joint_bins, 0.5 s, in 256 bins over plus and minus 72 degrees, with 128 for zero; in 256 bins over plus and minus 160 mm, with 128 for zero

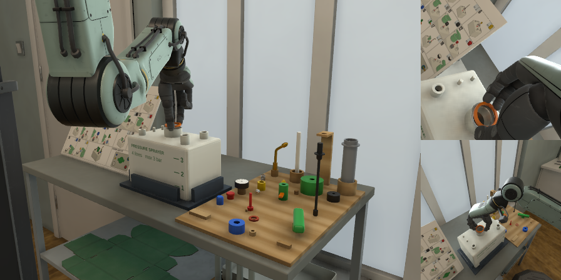R joints -82 3 109 3 -73 -6, 125 517 191, 1 3 -100, 4 100 3, 38, tips 20 26 149, 31 84 150, 8 83 150, -13 51 69. Torso joints 813. Base. Camera 301 -458 385, -7 97 -24, 100 7 -1

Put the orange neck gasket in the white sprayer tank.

128 128 128 128 128 128 107 128 121 128 128 134 128 128 134 128 128 128 129 128 128 128 128
